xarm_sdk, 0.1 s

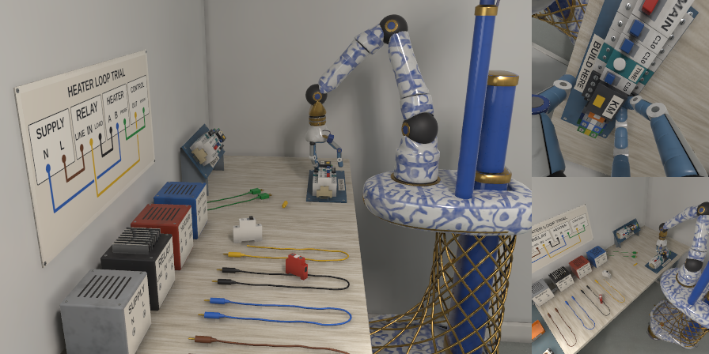R 379 -108 76, -7 1 -100, 100 -1 -7, 46, tips 0 -75 144, 7 6 147, -7 6 147. Base. Camera 360 1700 647, 11 -94 -32, -99 -11 -1
arm.set_servo_cartesian([379.0, -108.0, 76.2, -176.2, -0.7, 89.4])
arm.set_gripper_position(275)
arm.move_thumb(0.0, -74.8, 144.1)
arm.move_index(6.9, 5.9, 146.8)
arm.move_middle(-7.0, 5.9, 146.8)
base.move(0.0, 0.0, 0.0)

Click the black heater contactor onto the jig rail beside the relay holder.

arm.set_servo_cartesian([377.4, -107.9, 75.5, -176.0, -0.7, 89.3])
arm.set_gripper_position(206)
arm.move_thumb(0.0, -61.1, 146.9)
arm.move_index(6.9, -0.1, 146.4)
arm.move_middle(-7.0, -0.2, 146.4)
base.move(0.0, -0.1, 0.0)
